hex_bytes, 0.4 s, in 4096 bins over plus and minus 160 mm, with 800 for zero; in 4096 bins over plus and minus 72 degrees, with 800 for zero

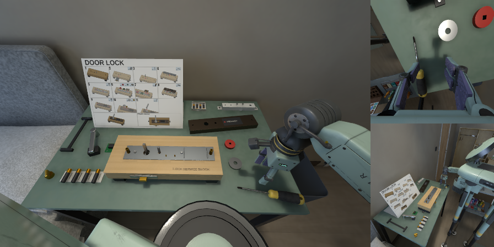R 256 460 207, 1 100 0, 29 0 96, 58. Base. Head 22 48. Camera 536, 0 74 67, 100 0 0

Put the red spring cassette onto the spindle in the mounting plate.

B01C7578D8027FE8B584F800800800800800
